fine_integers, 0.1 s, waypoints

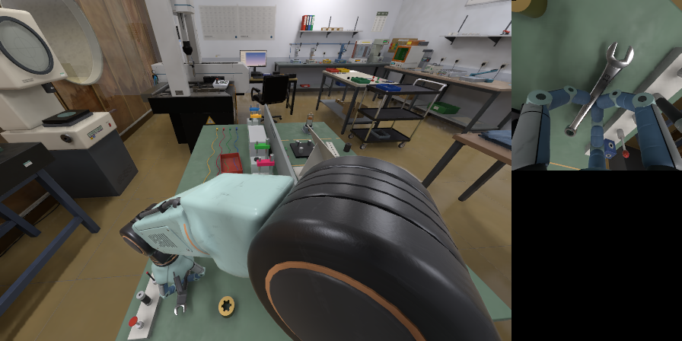R 266 406 26, 0 1 -100, -3 100 1, 7, tips 0 -19 133, 7 5 132, -6 4 132. Base. Camera 68 207 571, 79 -3 -62, -3 -100 0
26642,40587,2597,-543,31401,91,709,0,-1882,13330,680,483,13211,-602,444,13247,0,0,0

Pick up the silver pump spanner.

26622,39419,3183,-767,31387,81,0,0,-1379,13050,308,207,12866,-178,87,12906,-9,14,3
